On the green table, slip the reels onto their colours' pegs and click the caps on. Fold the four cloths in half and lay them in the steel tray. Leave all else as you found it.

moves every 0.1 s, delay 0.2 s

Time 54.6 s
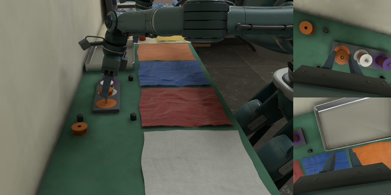C526 R489586554475597498494500600040e553540610 L469600458474596499495500600040e531533402

L500512501
L501510500e499500502
L500508500e499500502
L500504500
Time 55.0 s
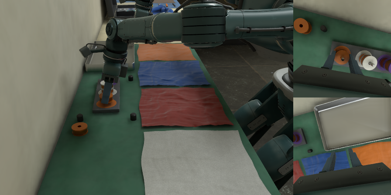C526 R489586554475597498494500600040e553540610 L470604458474597499495500600040e531535403

hold
hold
hold
L500500500500500500516
hold
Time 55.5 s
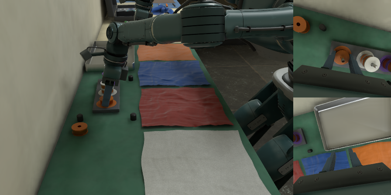C526 R489586554475597498494500600040e553540610 L470605458474596499495500600040e531535403

hold
hold
hold
hold
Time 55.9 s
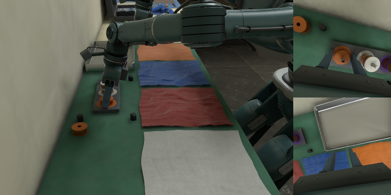C526 R489586554475597498494500600040e553540611 L470605458474596499495500600056e531535403

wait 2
L500497500
L500493500
L500488500
L500483500
L500476500
L499472499
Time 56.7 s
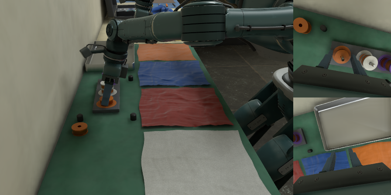C526 R489586554475597498494500600040e553540611 L470601458474596499495500600056e531533402

L497471494
L494474487
L490482475
L487491466
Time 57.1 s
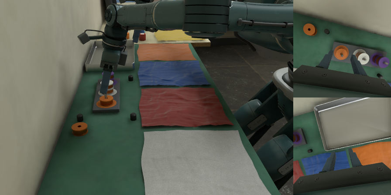C526 R489586554475597498494500600040e553540611 L469590457474596499495500600056e533528401

L485498461
L484500459
L483500458
L483501460499500500500
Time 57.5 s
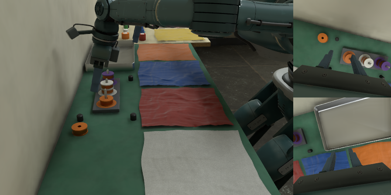C526 R489586554475597498494500600040e553540611 L464587442474596499495500600056e536528394

L486506466
L489512472
L493520482500500500500
L497526491
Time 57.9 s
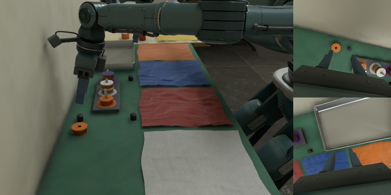C526 R489586554475597498494500600040e553540611 L457588427474597498495500600056e537531391

L499529497
L500526500
L500523501
L500520501
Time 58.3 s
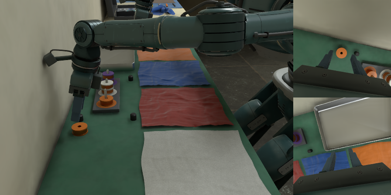C526 R489586554475597498494500600040e553540611 L456600423474597498495500600056e537536391

L500516500
L500513500
L500509500
L500505500
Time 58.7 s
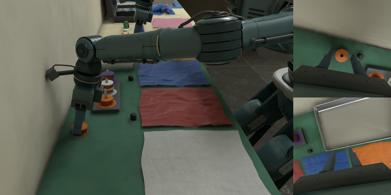C526 R489586554475597498494500600040e553540611 L456607423474597498495500600056e536540392

L500502500
hold
hold
hold
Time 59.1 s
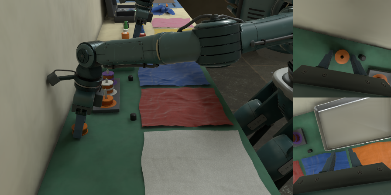C526 R489586554475597498494500600040e553540611 L456609423474596498495500600056e536541392

L500500500500500500477
hold
hold
hold
hold
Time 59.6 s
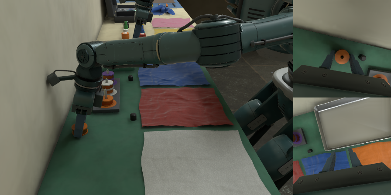C526 R489586554475597498494500600040e553540610 L456609423474596498495500600041e536541392

hold
hold
L500500500500500500490
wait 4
L500497500
L500493500
L500486500e500490500
L500480500
